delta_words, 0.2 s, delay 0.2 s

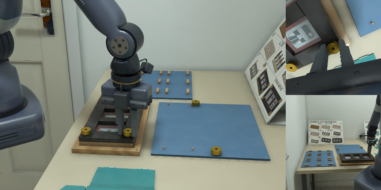R -43 432 781, -1 100 1, 95 1 -30, 24. Base. Camera 480, -1 40 92, 100 2 0

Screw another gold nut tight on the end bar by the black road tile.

R up 1 cw 51 close 3
